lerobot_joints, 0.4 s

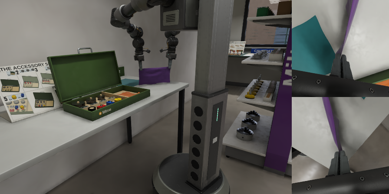R joints 77 31 -112 115 -65 -28 104, 420 -201 148, 11 3 -99, 91 -41 9, 2. L joints 78 5 -110 78 -61 -8 48, 523 31 148, 5 -11 -99, -91 40 -9, 2. Torso joints 945. Base. Camera -723 967 391, 75 -59 -30, -62 -78 -2
{"right_j1.pos": 76.5, "right_j2.pos": 30.9, "right_j3.pos": -111.9, "right_j4.pos": 114.6, "right_j5.pos": -64.8, "right_j6.pos": -28.2, "right_j7.pos": 104.1, "right_grip.pos": 2, "left_j1.pos": 78.3, "left_j2.pos": 5.2, "left_j3.pos": -109.5, "left_j4.pos": 78.0, "left_j5.pos": -60.8, "left_j6.pos": -7.9, "left_j7.pos": 48.4, "left_grip.pos": 2, "t1.pos": 944.6, "forward.pos": 0.0, "left.pos": 0.0, "turn_left.pos": 0.0}

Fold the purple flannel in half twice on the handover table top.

{"right_j1.pos": 75.5, "right_j2.pos": 30.7, "right_j3.pos": -111.6, "right_j4.pos": 115.6, "right_j5.pos": -66.5, "right_j6.pos": -31.1, "right_j7.pos": 115.2, "right_grip.pos": 0, "left_j1.pos": 79.0, "left_j2.pos": 0.1, "left_j3.pos": -111.8, "left_j4.pos": 65.9, "left_j5.pos": -58.0, "left_j6.pos": -0.7, "left_j7.pos": 34.0, "left_grip.pos": 0, "t1.pos": 944.5, "forward.pos": 0.0, "left.pos": 0.0, "turn_left.pos": 0.0}
